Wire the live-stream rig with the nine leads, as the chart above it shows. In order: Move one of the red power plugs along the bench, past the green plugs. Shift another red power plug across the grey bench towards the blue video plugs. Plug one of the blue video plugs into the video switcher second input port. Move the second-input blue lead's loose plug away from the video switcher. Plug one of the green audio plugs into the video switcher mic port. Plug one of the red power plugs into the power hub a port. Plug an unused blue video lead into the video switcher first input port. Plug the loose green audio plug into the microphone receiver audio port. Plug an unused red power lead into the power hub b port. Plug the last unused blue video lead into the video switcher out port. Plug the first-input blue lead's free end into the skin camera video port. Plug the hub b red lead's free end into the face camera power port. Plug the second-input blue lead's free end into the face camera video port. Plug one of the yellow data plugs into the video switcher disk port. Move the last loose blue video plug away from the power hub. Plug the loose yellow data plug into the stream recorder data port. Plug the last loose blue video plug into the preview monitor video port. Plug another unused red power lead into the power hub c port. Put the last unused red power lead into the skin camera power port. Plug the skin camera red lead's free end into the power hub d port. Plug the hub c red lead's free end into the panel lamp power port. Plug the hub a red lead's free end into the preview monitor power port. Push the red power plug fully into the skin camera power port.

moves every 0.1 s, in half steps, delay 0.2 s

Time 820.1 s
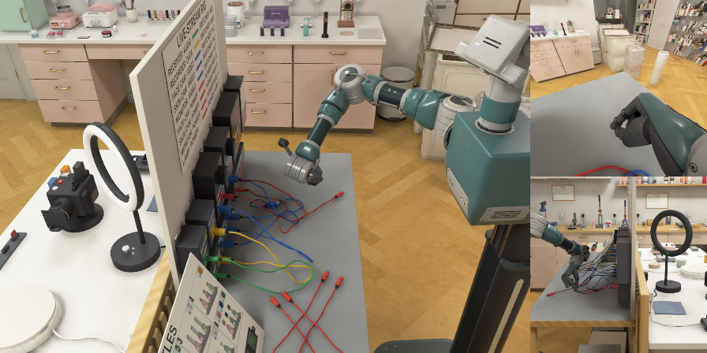C536 R524731567467583546581500559000t510545622i521548625m506543569r490541561l479540555e564650579

Rt503498501i500503501m500500502r500500502l500499502
Rm500500503r500500503
Rt502500500i500503501l500499502
Rt502501500i501500500l500500501
Ri500498500m500500499r500500499l500501499
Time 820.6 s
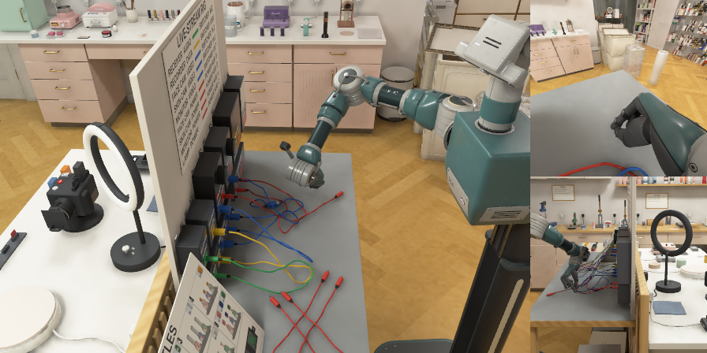C536 R524732566467583545581500559000t510544622i520549625m506543570r490541563l479539557e564651579

R502492499501494502500t502499500i501500500m500500499l500501499
R503482497501486502500t502491501i500507502m500500501r500500501l500500501
R505470496500476500500t502483501i499516502m500500503l501499502
R504462494502470499500t502481501i499521502m500500503l501499503
R501464491502466499500t501487501i498514500m500500502r500500502
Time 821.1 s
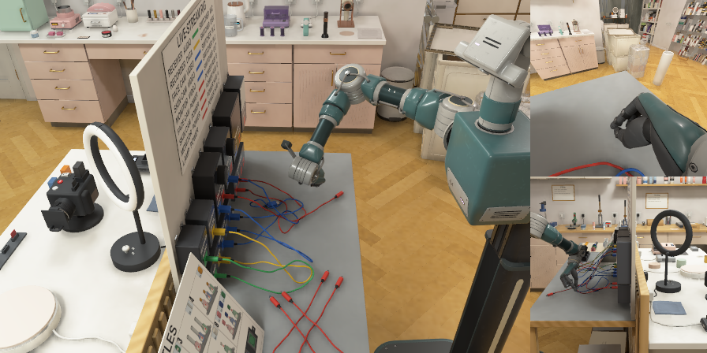C536 R524731566465583544578500562000t510543622i521549625m506543571r490541563l478540557e565650580

R495472487501464502500t501494500l500500501
R490482480501464502500t501499500i498502499e509482507
R488490477501464502500t501500500i498500499
R486494476501462502500t501500501i498500499
R486496478501464502500i498500500
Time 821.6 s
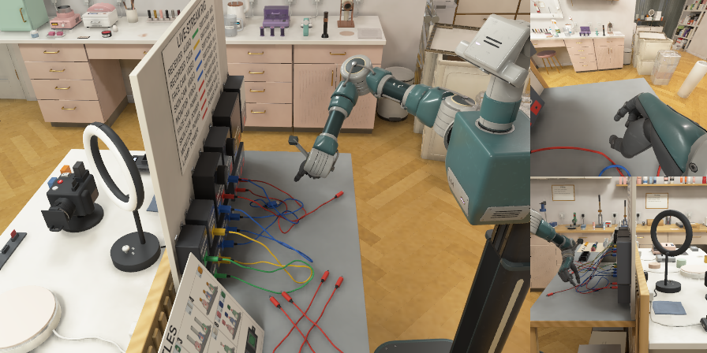C536 R522723562451582530553500585015t513526623i518568626m506543574r490541566l479539560e569645584

R486494476501464502500t501501501i498500500
R486494476502464504500
R486494476502464504500t502501500i499499499
R484494476501464502500e522506517
R484496478501464502500t501500500e532518524
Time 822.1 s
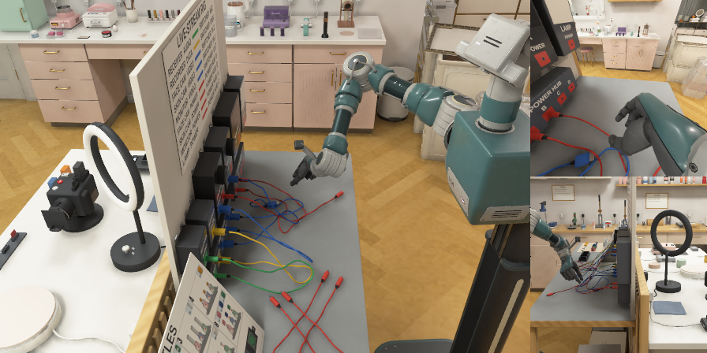C536 R518722556442581513521500598014t514526625i516568626m506543574r490541566l479539560e571643585

R485498480499464503500e537520526
R482502484499464503500e536516524
R481506486501468502500e533520523
R483508490500472500500e529518518
R486508493500478500500
